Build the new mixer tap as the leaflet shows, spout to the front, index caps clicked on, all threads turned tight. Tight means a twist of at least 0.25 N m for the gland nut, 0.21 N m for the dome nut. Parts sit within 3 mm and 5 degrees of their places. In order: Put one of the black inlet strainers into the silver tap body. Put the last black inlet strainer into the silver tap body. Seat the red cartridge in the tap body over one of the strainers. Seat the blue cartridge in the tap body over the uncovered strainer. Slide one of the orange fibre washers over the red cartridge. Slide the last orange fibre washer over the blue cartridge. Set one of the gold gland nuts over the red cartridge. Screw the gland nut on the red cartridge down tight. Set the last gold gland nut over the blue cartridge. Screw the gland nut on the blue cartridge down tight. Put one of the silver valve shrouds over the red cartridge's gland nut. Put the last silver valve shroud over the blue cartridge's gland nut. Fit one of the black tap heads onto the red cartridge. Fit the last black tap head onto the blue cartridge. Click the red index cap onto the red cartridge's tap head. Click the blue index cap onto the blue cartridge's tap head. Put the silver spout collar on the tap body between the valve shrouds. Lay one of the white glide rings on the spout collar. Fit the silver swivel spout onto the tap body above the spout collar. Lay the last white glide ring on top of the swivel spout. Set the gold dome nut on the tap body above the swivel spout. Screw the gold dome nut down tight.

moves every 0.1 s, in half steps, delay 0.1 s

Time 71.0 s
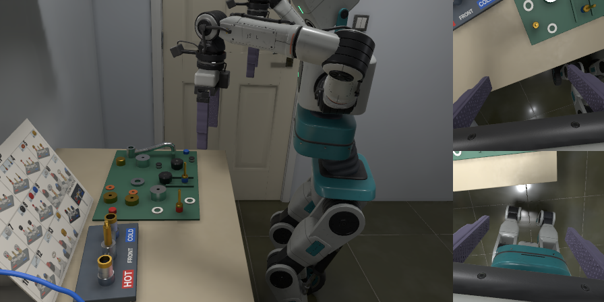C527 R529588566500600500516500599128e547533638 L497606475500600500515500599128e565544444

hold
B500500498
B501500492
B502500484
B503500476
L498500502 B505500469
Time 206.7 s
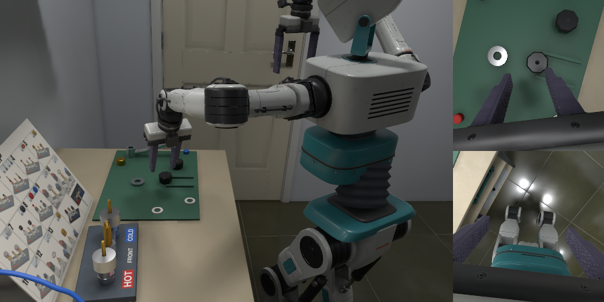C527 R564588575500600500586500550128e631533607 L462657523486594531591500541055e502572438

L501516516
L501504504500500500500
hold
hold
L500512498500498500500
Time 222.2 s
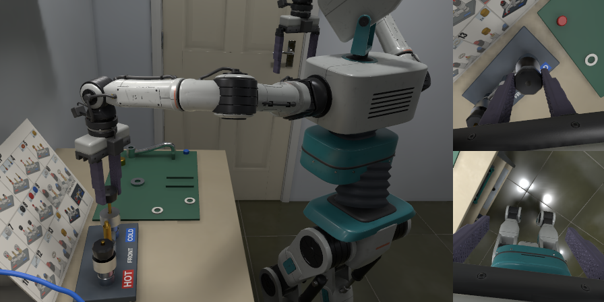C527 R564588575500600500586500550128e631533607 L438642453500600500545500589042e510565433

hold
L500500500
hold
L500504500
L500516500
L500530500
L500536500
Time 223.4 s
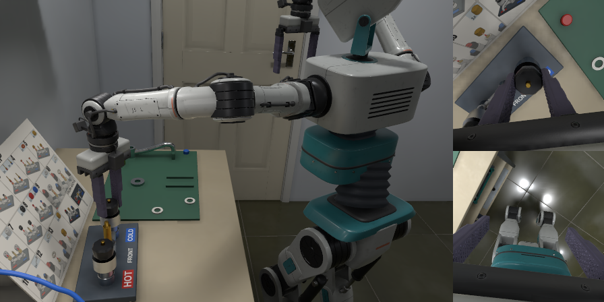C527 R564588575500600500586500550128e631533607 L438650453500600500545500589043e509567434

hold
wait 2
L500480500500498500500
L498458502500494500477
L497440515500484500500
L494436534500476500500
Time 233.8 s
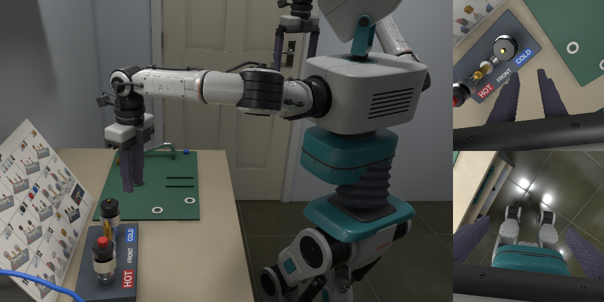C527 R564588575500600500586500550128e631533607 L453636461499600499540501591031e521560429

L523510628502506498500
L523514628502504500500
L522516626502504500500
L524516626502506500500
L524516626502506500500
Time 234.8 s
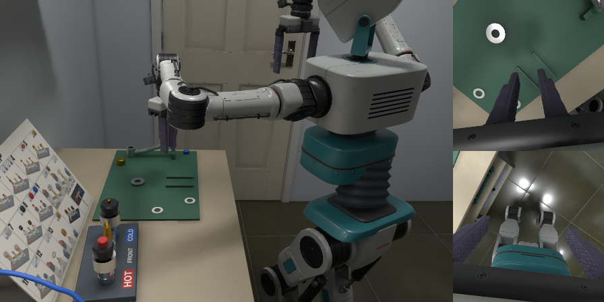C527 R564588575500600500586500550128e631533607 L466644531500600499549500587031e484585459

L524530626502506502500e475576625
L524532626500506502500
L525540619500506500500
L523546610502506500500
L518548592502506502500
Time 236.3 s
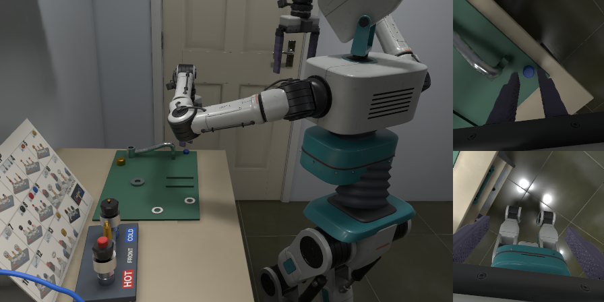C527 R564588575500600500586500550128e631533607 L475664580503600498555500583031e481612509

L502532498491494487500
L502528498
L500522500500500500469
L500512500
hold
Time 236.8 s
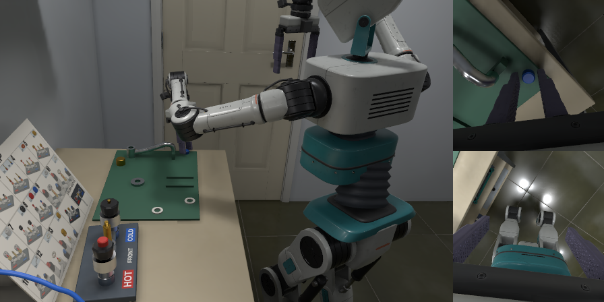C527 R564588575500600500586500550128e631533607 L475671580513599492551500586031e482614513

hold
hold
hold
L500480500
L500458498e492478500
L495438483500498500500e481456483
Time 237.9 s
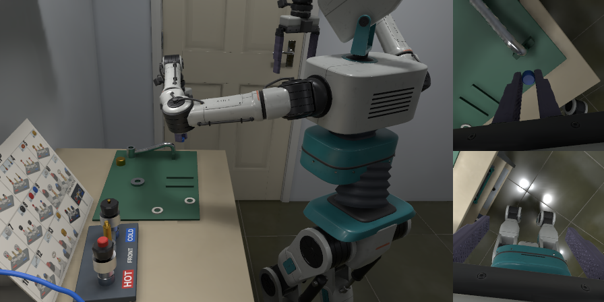C527 R564588575500600500586500550128e631533607 L471652565512599493549500587021e477602498

L464466379498496498500
L464472379498496498500
L464476379498494498500
L462478379500494500500
L464480377500496500500
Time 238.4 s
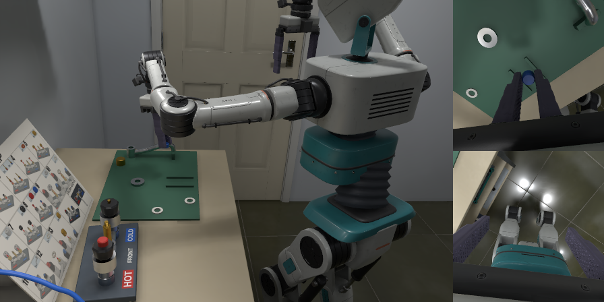C527 R564588575500600500586500550128e631533607 L461643532514599494544500590021e480591468

L464484377498496500500
L462486377498494500500
L462488377500494500500
L462488377500494500500e546462452
L464490377498494500500e540476462
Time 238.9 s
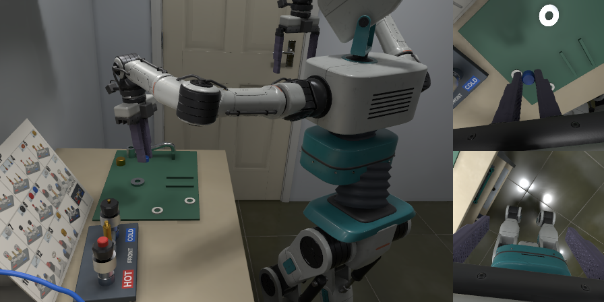C527 R564588575500600500586500550128e631533607 L451639498514599495540499592021e493573447

L462494377498496500500
L462498379498496500500
L466500386498496500500
L470504398498496500500
L477508425
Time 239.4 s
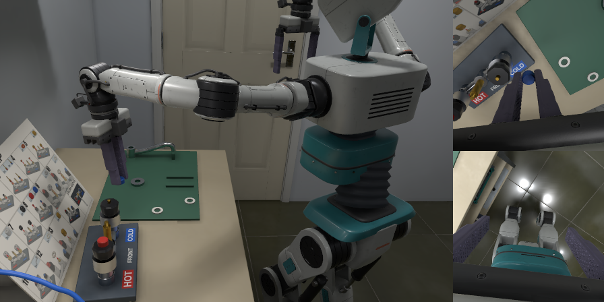C527 R564588575500600500586500550128e631533607 L441637464515599496535499594021e501568439

L485512456498498502500
L492508481
L497502494498500500500
hold
hold
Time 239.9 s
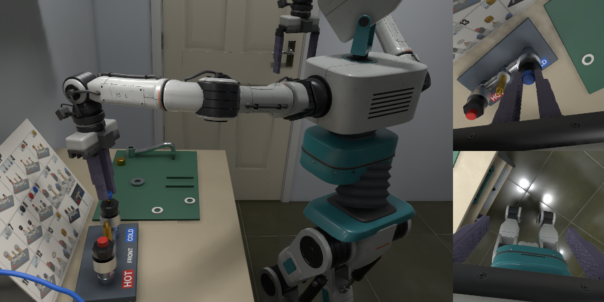C527 R564588575500600500586500550128e631533607 L438639452514599495534500594021e502569439

L503506504
L503510506
L503508504
L500506502
L500510500
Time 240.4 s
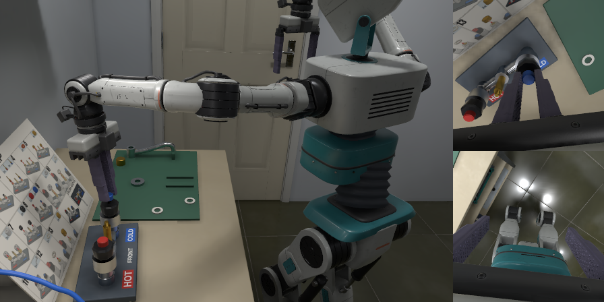C527 R564588575500600500586500550128e631533607 L438641453514599495534500594021e502569439

L500514500
hold
hold
hold
L500508500
L500516500
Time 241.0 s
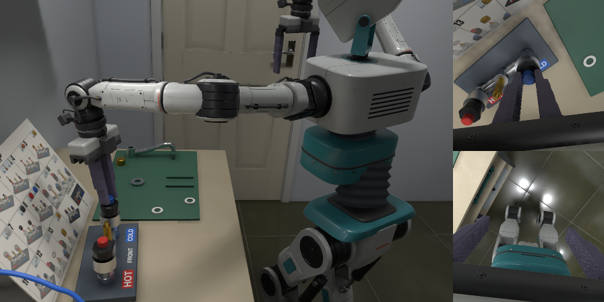C527 R564588575500600500586500550128e631533607 L438643453514599495534500594021e502569439

L500522500
L500528500
hold
hold
L500512502
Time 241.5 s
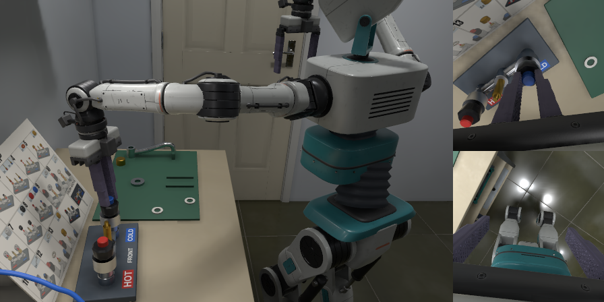C527 R565588575500600500586500550128e631533607 L438644453513599495533500594021e502569439

L500504502
L500496502
L500490502
L500488502
hold
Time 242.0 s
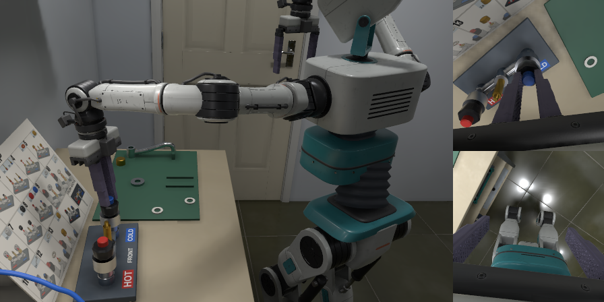C527 R564588575500600500586500550128e631533607 L438644453514599495534500594021e502569439

hold
L502498502
hold
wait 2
L500500500500500500500
hold
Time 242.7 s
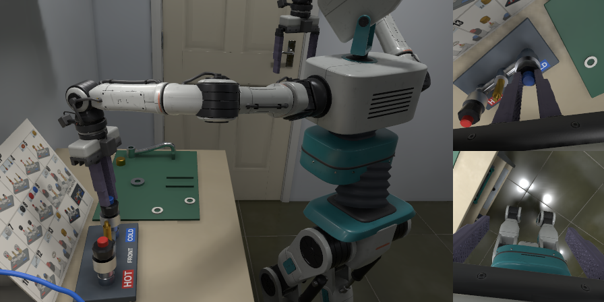C527 R564588575500600500586500550128e631533607 L438644453514599495534500594021e502569439

hold
hold
L500500500500500500510
hold
hold
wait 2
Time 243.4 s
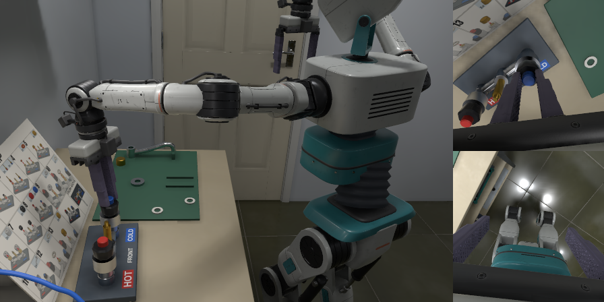C527 R564588575500600500586500550128e631533607 L438644453513599495534500594031e502569439

hold
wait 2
L501480506500500500524
L499462515
L499466539500500502500
L503482569501500504500
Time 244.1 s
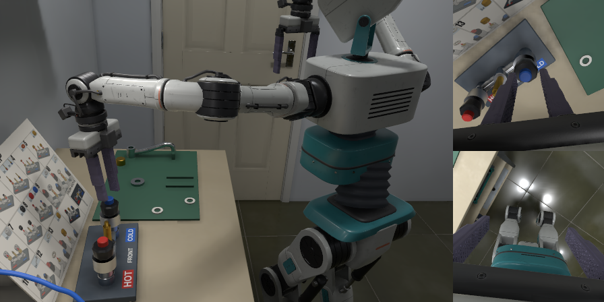C527 R564588575500600500586500550128e631533607 L438639455513599495533500594049e502569439

L504504593501502504500
L504520607503502506500
L503532613503500506500
L503536613503500506500
L505542611503500506500
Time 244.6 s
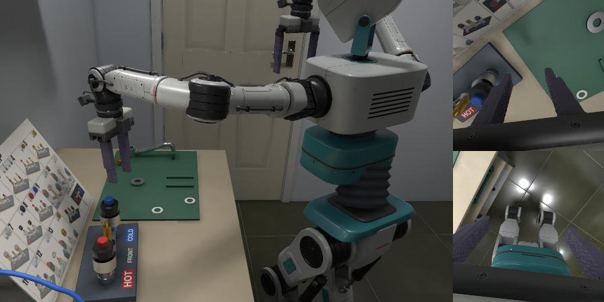C527 R564588575500600500586500550128e631533607 L439642483508600496534501594055e497571443

L505546609503500507500
L505550609505502507500
L504552605505502505500
L504552593503500506500
L503548579503500506500
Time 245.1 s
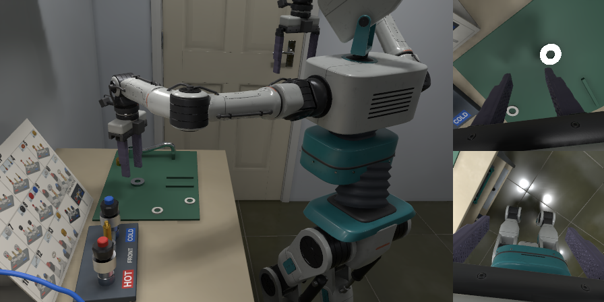C527 R564588575500600500586500550128e631533607 L440656513503600499535500594055e487581454

L502538555
L500528531
L500516512500500502500
hold
hold
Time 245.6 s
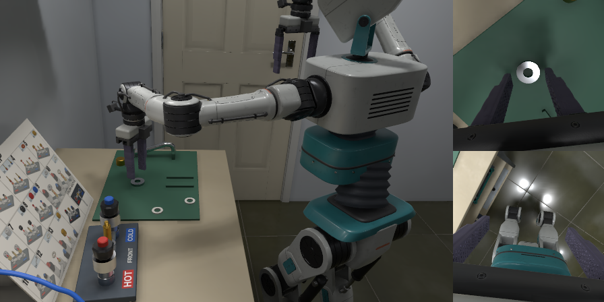C527 R564588575500600500586500550128e631533607 L440664523500600500535500594055e482588462

hold
L500500500
hold
L500502500502516500500
L500508500502546500500
L502512498500566500500
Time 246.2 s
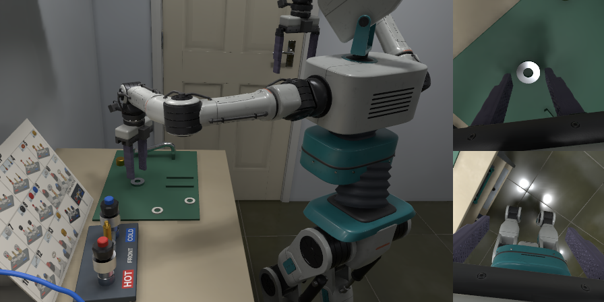C527 R564588575500600500586500550128e631533607 L440664523500600500544500590055e483588462

L502512500500572500500
L502514500500562500500
L500518500500544500500
L500522500500526500500
L500526500
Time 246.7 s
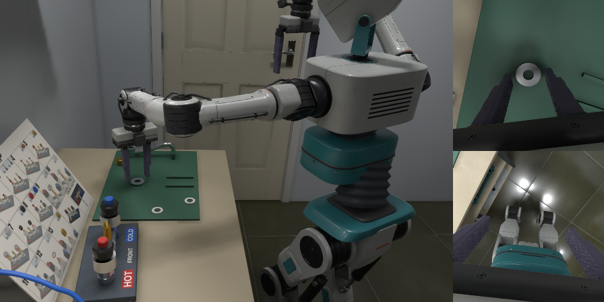C527 R564588575500600500586500550128e631533607 L441669523500600500584500554055e483588462

L500522500500502502483
hold
L500502498
hold
hold
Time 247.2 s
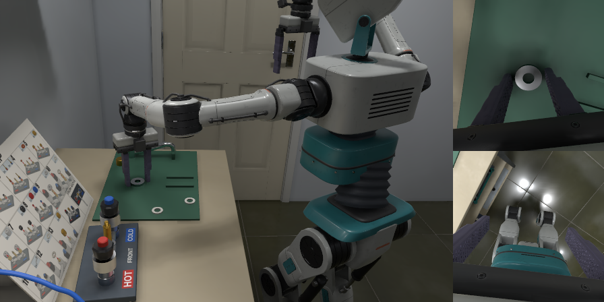C527 R564588575500600500586500550128e631533607 L441672523500600500586500552045e482589462

hold
hold
L500500502500500500494
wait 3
L500480498
L498458492500498500500
L499438464500496498500
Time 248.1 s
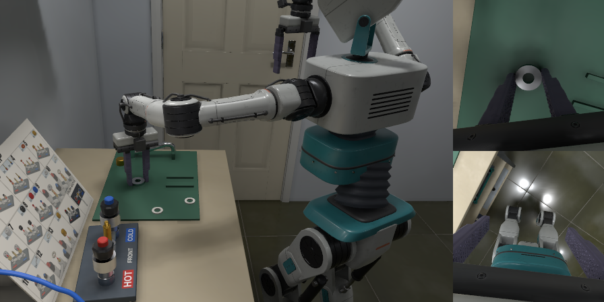C527 R564588575500600500586500550128e631533607 L441671523500600500586500552043e483588462

L499428433500496498500
L501428410500496500500e541444437
L502432394500494500500
L500440386500494498500
L500448382498494498500
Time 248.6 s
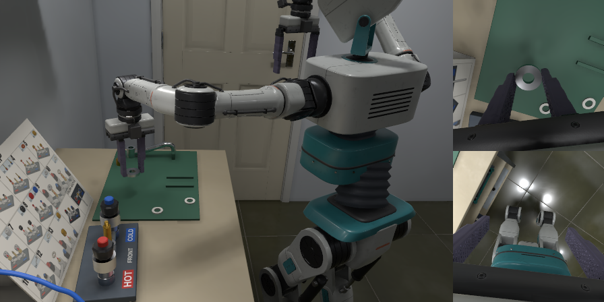C527 R564588575500600500586500550128e631533607 L441652503499600501583500556043e492575448

L501452380498494498500
L501456380500494500500
L499460378500494500500
L499466376
L500474374498496498500
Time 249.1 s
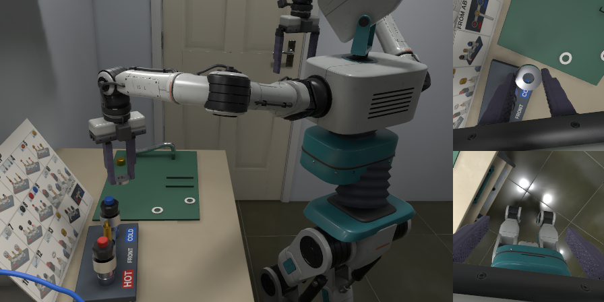C527 R564588575500600500586500550128e631533607 L441639470500600501580500560043e508564435

L501482376498494500500
L500498384498494500500
L499516400498494500500
L500528435
L500530469
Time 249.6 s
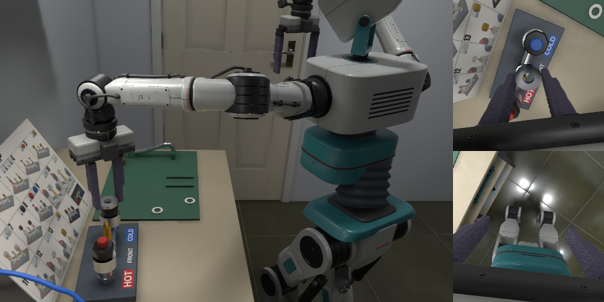C527 R564588575500600500586500550128e631533607 L442638436500600501577499564043e516565430

L500520490
hold
hold
hold
L498514500
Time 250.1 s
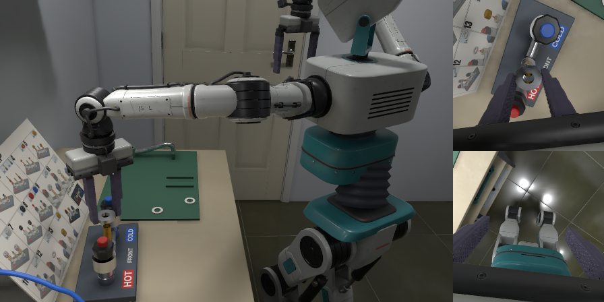C527 R564588575500600500586500550128e631533607 L442641433500600500577500564043e516565430

L498528502
L498534502
L500534500
L500534500
L500536500
